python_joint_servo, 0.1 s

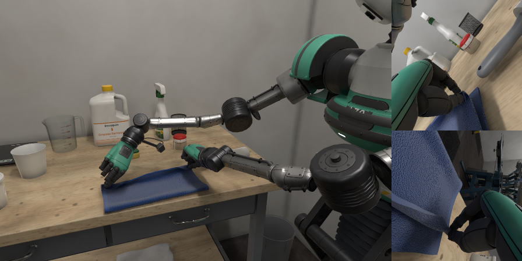R joints 46 30 -14 47 74 -60 -116, 666 -362 36, 62 -13 -77, 19 98 -1, 0, tips 14 40 124, 16 53 126, 6 45 63, -10 43 56, -22 42 51. L joints 59 -15 -93 56 81 -10 -39, 383 -375 39, 27 -49 -83, 7 87 -49, 0, tips 15 -50 123, 15 -65 125, 6 -45 63, -10 -43 56, -22 -42 51. Torso joints 360. Camera 624 416 469, -30 -90 -33, -95 31 -1
right.servo_j([0.803, 0.525, -0.238, 0.814, 1.297, -1.047, -2.024])
right.gripper.move(0.000)
right.move_thumb(0.014, 0.040, 0.124)
right.move_index(0.016, 0.053, 0.126)
right.move_middle(0.006, 0.045, 0.063)
right.move_ring(-0.010, 0.043, 0.056)
right.move_little(-0.022, 0.042, 0.051)
left.servo_j([1.033, -0.269, -1.622, 0.981, 1.417, -0.181, -0.673])
left.gripper.move(0.000)
left.move_thumb(0.015, -0.050, 0.123)
left.move_index(0.015, -0.065, 0.125)
left.move_middle(0.006, -0.045, 0.063)
left.move_ring(-0.010, -0.043, 0.056)
left.move_little(-0.022, -0.042, 0.051)
torso.move(0.360)

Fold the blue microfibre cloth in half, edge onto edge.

right.servo_j([0.817, 0.517, -0.233, 0.756, 1.307, -1.039, -2.074])
right.move_thumb(0.022, 0.085, 0.095)
right.move_index(0.028, 0.006, 0.092)
right.move_little(-0.021, 0.042, 0.051)
left.servo_j([0.958, -0.312, -1.552, 0.900, 1.529, -0.197, -0.901])
left.move_thumb(0.022, -0.090, 0.095)
left.move_index(0.025, -0.019, 0.097)
left.move_ring(-0.011, -0.044, 0.055)
left.move_little(-0.021, -0.041, 0.051)
